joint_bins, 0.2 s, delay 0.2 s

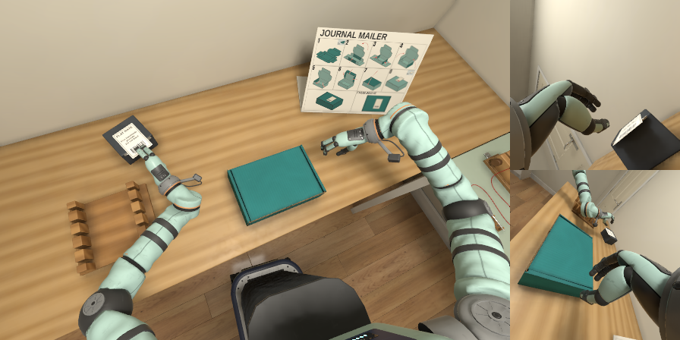R joints 45 54 -20 97 119 -93 -9, 510 -214 172, 3 9 -100, 31 95 9, 30, tips 13 18 104, 18 60 105, 3 60 105. L joints 51 48 -64 84 -12 -96 140, 653 331 132, 78 45 -44, -38 -22 -90, 25, tips 13 -20 104, 17 -59 105, 3 -58 105. Torso joints 246. Base. Camera 293 147 774, 33 -18 -93, -27 -96 9

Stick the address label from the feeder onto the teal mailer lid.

128 128 128 128 128 128 128 93 128 128 128 128 128 128 128 128 128 132 116 123 96 117 143 139 42 128 122 126 128 129 127 128 129 127 128 128 128 128
